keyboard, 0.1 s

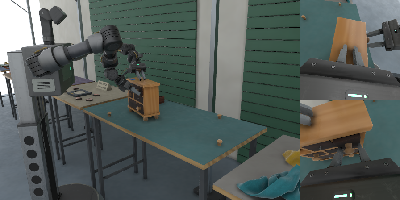R -100 383 1528, 67 65 36, 47 0 -88, 44. L -63 316 1641, 31 63 -71, -92 1 -40, 19. Base. Camera 574, -1 27 96, 100 3 0

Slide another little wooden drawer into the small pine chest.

R> d4 w2
